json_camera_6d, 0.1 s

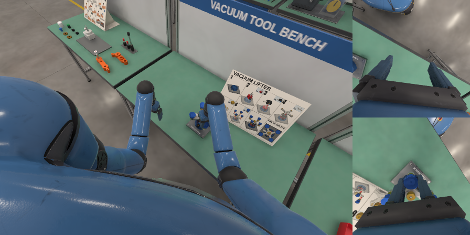R 163 39 823, 0 51 86, -98 19 -12, 36. L -139 -16 864, 0 52 86, -92 -34 20, 94. Base. Camera 852, 0 -52 -85
{"right": {"position": [0.163, 0.039, 0.823], "rotation": [0.220, 0.837, -0.500, -0.975, 0.187, -0.117], "gripper": 0.036}, "left": {"position": [-0.139, -0.016, 0.864], "rotation": [-0.395, 0.787, -0.475, -0.919, -0.338, 0.204], "gripper": 0.094}, "base": [0.000, 0.000, 0.000]}

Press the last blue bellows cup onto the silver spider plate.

{"right": {"position": [0.163, 0.041, 0.827], "rotation": [0.221, 0.835, -0.504, -0.975, 0.188, -0.117], "gripper": 0.026}, "left": {"position": [-0.139, -0.018, 0.867], "rotation": [-0.395, 0.785, -0.478, -0.919, -0.338, 0.204], "gripper": 0.094}, "base": [0.000, 0.000, 0.000]}
